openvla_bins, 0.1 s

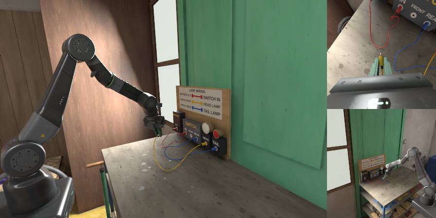R -26 143 992, 24 80 55, 90 3 -44, 13. Base. Camera 450, -7 -98 -20

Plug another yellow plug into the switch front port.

136 127 130 129 143 132 0 128 128 128
